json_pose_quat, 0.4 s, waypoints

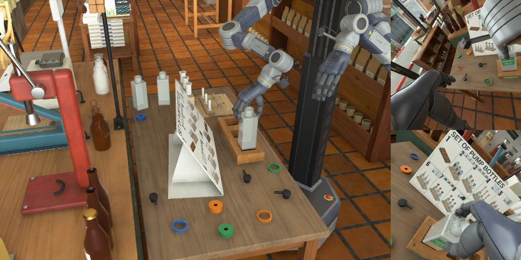R 538 34 166, -1 -1 -100, 82 -57 0, 53, tips 15 13 124, 24 82 126, 6 82 125, -10 43 56, -22 42 51. L 411 253 299, 0 0 -100, -100 0 0, 96, tips 15 12 123, 21 -106 124, 4 -106 125, -13 -107 122, -28 -104 102. Base. Camera 1565 736 861, -62 -59 -52, -68 73 -2
{"right": {"position": [0.538, 0.034, 0.166], "rotation": [0.003, 0.887, 0.462, -0.005], "gripper": 0.053, "thumb": [0.015, 0.013, 0.124], "index": [0.024, 0.082, 0.126], "middle": [0.006, 0.082, 0.125], "ring": [-0.010, 0.043, 0.056], "little": [-0.022, 0.042, 0.051]}, "left": {"position": [0.411, 0.253, 0.299], "rotation": [0.002, 0.707, -0.707, 0.000], "gripper": 0.096, "thumb": [0.015, 0.012, 0.123], "index": [0.021, -0.106, 0.124], "middle": [0.004, -0.106, 0.125], "ring": [-0.013, -0.107, 0.122], "little": [-0.028, -0.104, 0.102]}, "base": [0.000, 0.000, 0.000]}

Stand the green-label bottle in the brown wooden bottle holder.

{"right": {"position": [0.538, 0.034, 0.156], "rotation": [0.000, 0.885, 0.465, -0.001], "gripper": 0.039, "thumb": [0.015, 0.026, 0.122], "index": [0.023, 0.076, 0.125], "middle": [0.006, 0.075, 0.124], "ring": [-0.011, 0.043, 0.055], "little": [-0.022, 0.041, 0.051]}, "left": {"position": [0.411, 0.252, 0.300], "rotation": [0.001, 0.707, -0.707, 0.000]}}
